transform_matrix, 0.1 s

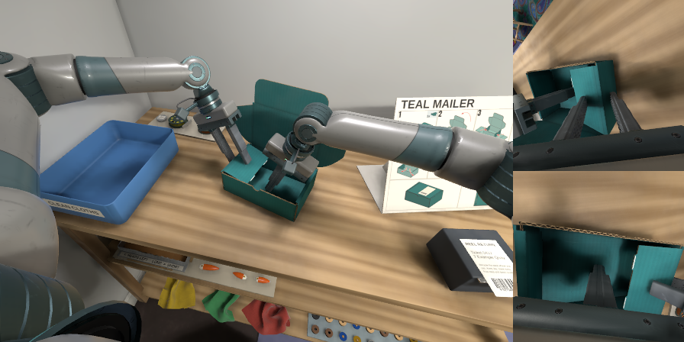R 567 188 16, 4 34 -94, 11 93 34, 0. L 580 293 71, -4 -47 -88, 10 88 -47, 48. Base. Head 24 44. Camera 128 46 528, 66 28 -70, 40 -92 1
right matrix: -0.993 0.112 0.038 0.567 0.118 0.934 0.337 0.188 0.003 0.339 -0.941 0.016; gripper: 0.000
left matrix: -0.994 0.100 -0.042 0.580 0.108 0.876 -0.471 0.293 -0.010 -0.472 -0.881 0.071; gripper: 0.048
base: 0.000 0.000 0.000
head: 0.411 0.771

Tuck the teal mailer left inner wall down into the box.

right matrix: -0.993 0.112 0.036 0.567 0.118 0.934 0.339 0.190 0.004 0.341 -0.940 0.007
left matrix: -0.989 0.134 0.064 0.579 0.111 0.952 -0.286 0.292 -0.099 -0.275 -0.956 0.058; gripper: 0.045
head: 0.414 0.770
